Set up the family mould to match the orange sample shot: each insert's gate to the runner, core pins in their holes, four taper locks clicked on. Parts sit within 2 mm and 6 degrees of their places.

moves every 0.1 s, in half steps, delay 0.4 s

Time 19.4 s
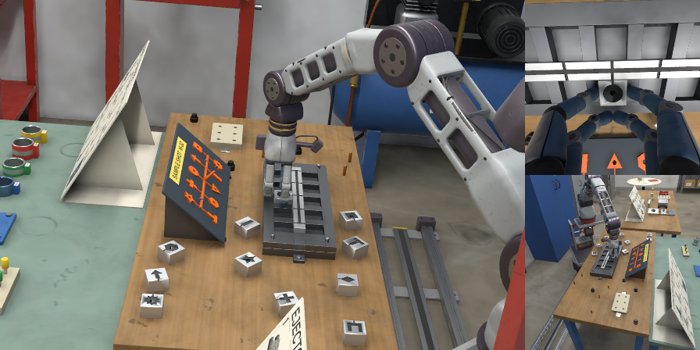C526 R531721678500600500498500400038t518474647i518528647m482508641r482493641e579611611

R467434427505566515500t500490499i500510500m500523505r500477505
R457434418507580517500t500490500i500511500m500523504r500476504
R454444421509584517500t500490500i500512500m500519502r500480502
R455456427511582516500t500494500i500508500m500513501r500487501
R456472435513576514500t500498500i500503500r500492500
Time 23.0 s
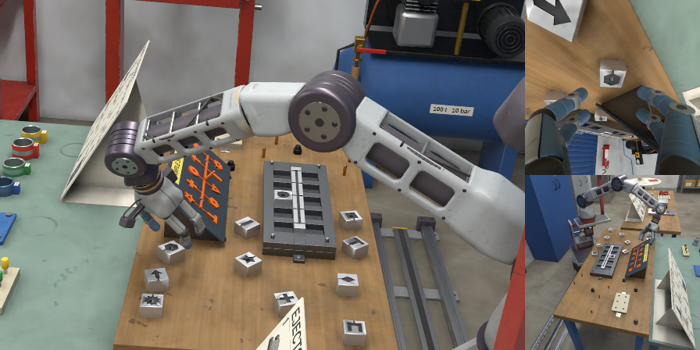C526 R480716626534585540424500565070t518457647i518543647m482544647r482457646e540624571

R498526502t500506500i500494500m500495500r500506500
R500532502t500509500i500491500m500491500r500509500
R500526502t500510500i500489500m500489500r500511500
R500522502t500511500i500489500m500489500r500511500
R500516500500502500500t500511500i500489500m500489500r500512500
Rt500511500i500489500m500488500r500512500
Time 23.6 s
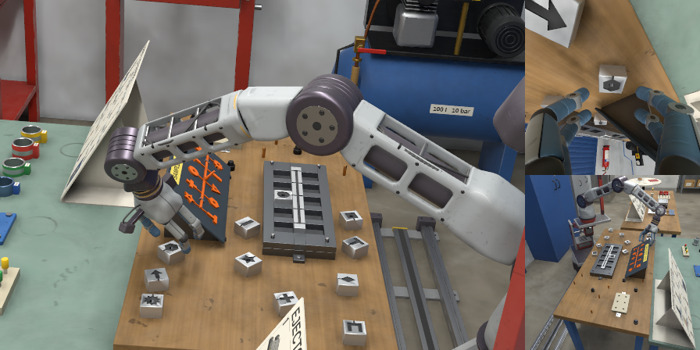C526 R480720626534585540424500565063t518461647i518540647m482541647r482460646e539626571

Rt500501500i500499500m500498500r500501500
Rt500507497i500490497m500492497r500507497
Rt500514494i500480492m500484493r500515493
Rt500519493i500474490m500478491r500522491
Rm500484494r500516494
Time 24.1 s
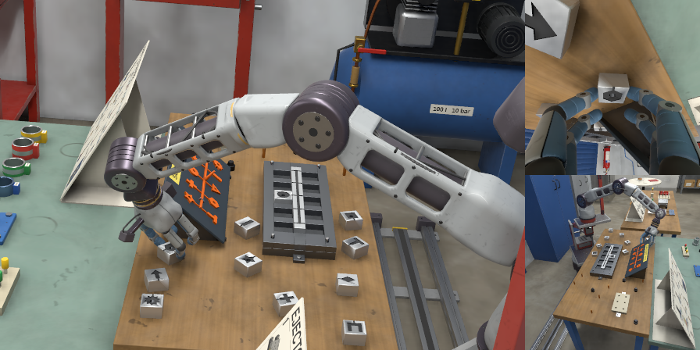C526 R480724626534585540424500565037t518474648i518527647m482524647r482477647e538629572

Rt500520493i500472490m500490497r500510497
Rr500506499
Rm500494498
hold
hold
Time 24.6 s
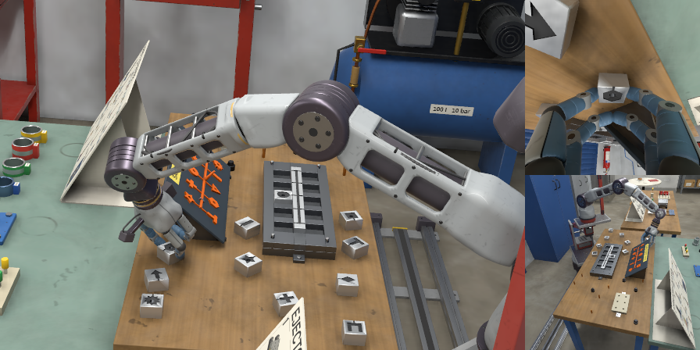C526 R480724626534585540424500565034t518475646i518526646m482506640r482494640e538629572

R498498500
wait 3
R506490497
R515480495
R538460495500504500500
R563444499500510500500
R593432510498520500500
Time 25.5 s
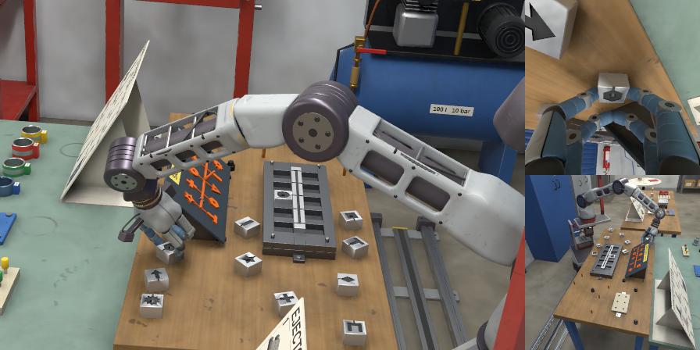C526 R480724626534585540424500565034t518475646i518526646m482506641r482494641e538629572

R613434521498528500500
R628448535500534502500
R631466540500536502500
R626484549498538502500
R619492552500538502500
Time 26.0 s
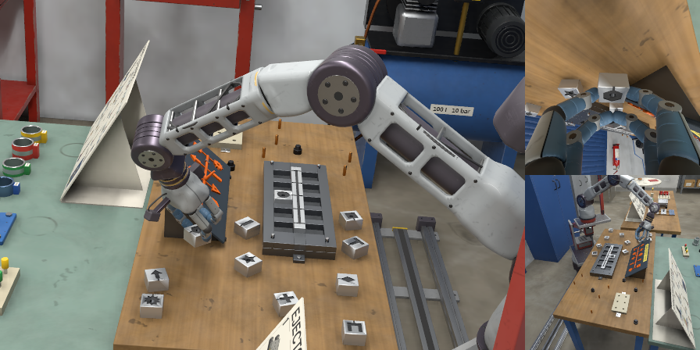C526 R496712627538585536431500573034t518476646i518526646m482506641r482494641e546613572

R614500559500538502500
R606502563501536504500
R600512572501536504500
R590518574503534506500
R574524572503528504500
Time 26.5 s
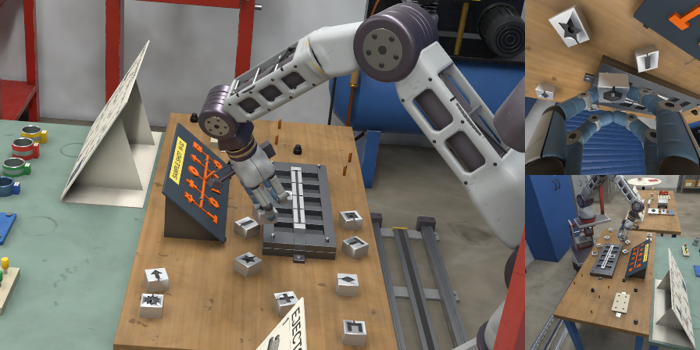C526 R530705639545586522459498591034t518476646i518526646m482506641r482494641e564597580

R554520564503522504500
R528516546502514502500
R512506524502506502500
R502502510
hold
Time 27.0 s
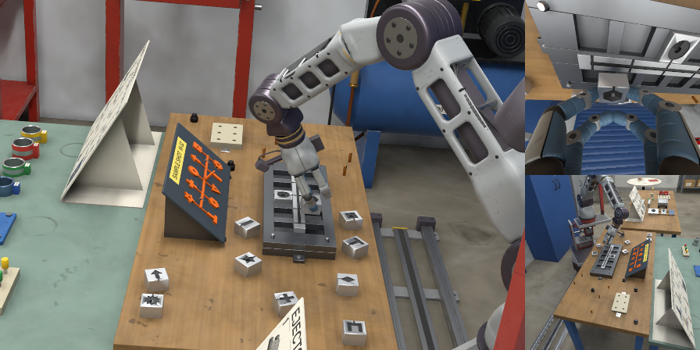C526 R553710657546588509488496599034t518476646i518526646m482506641r482494641e576597594

hold
hold
hold
R498500500
R498506500
R498510502502498500500
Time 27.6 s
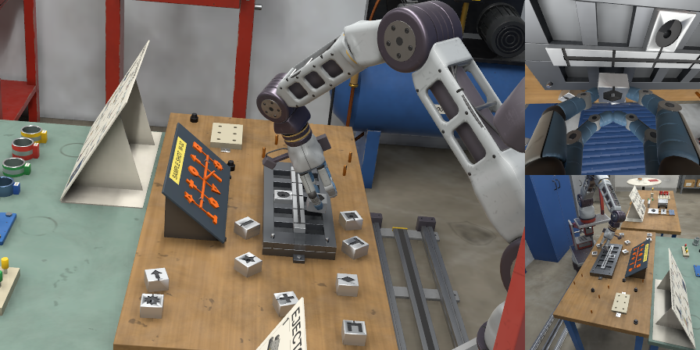C526 R556712662546588508492495600034t518476646i518526646m482506641r482494641e577600599

R498510502
R498508500
R496508499
R494506499
R496506499
R498506498
